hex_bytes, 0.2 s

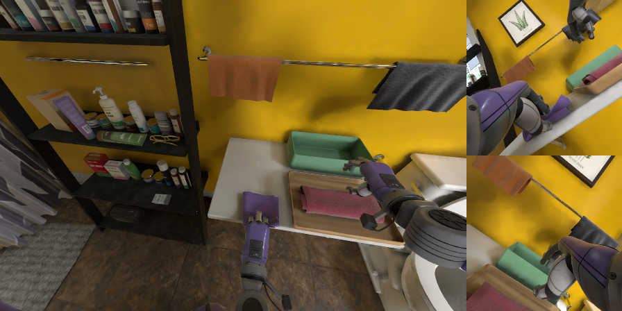R 350 376 283, 8 84 54, 13 -55 83, 44, tips 15 17 124, 24 76 125, 6 77 125, -10 40 66. L 87 514 212, 12 64 75, -10 76 -64, 8, tips 15 -34 125, 25 -56 126, 7 -57 127, -10 -42 61. Base. Head 9 45. Camera 533, 0 70 71, 100 0 0

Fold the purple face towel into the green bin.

8008008008008008008AE8008008008008008008008008008008008008027EF7E4800800800FFF800800800800800800800800800800800800800800800800800
